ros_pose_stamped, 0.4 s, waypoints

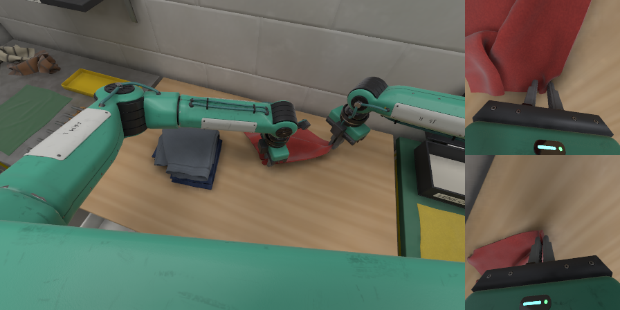R 574 -292 849, 0 1 -100, -82 -57 0, 5. L 516 -83 816, 5 2 -100, -95 -32 -5, 21. Base. Head 5 57. Camera 125 4 1438, 54 5 -84, 9 -100 0
right_pose: {position: {x: 0.5737, y: -0.2923, z: 0.8489}, orientation: {x: -0.886, y: 0.464, z: 0.004, w: 0.003}}
right_gripper: {position: 0.0045}
left_pose: {position: {x: 0.5161, y: -0.0831, z: 0.8158}, orientation: {x: -0.811, y: 0.584, z: -0.015, w: 0.021}}
left_gripper: {position: 0.0211}
base: {forward: 0.0000, left: 0.0000, turn_left: 0.000}
head: {pan: 0.086, tilt: 0.996}

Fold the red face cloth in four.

right_pose: {position: {x: 0.5738, y: -0.2925, z: 0.8490}, orientation: {x: -0.885, y: 0.465, z: 0.004, w: 0.003}}
right_gripper: {position: 0.0000}
left_pose: {position: {x: 0.5219, y: -0.0804, z: 0.8136}, orientation: {x: -0.811, y: 0.584, z: -0.016, w: 0.022}}
left_gripper: {position: 0.0104}
base: {forward: 0.0002, left: 0.0000, turn_left: 0.000}
